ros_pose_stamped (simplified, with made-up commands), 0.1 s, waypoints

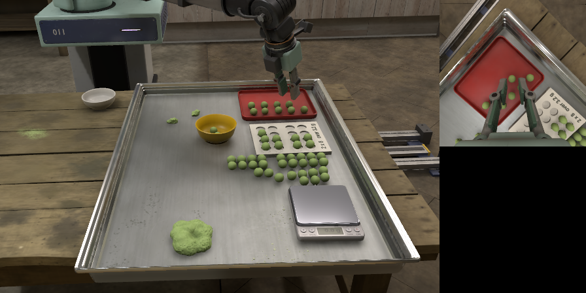R 437 540 58, -25 25 -94, 71 71 0, 22. Camera 1375 340 494, -85 3 -53, 4 100 -2
pose: {position: {x: 0.4373, y: 0.5402, z: 0.0576}, orientation: {x: -0.376, y: -0.909, z: -0.068, w: 0.165}}
gripper: {position: 0.0222}

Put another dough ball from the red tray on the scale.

pose: {position: {x: 0.4280, y: 0.5451, z: 0.0506}, orientation: {x: -0.371, y: -0.910, z: -0.069, w: 0.172}}
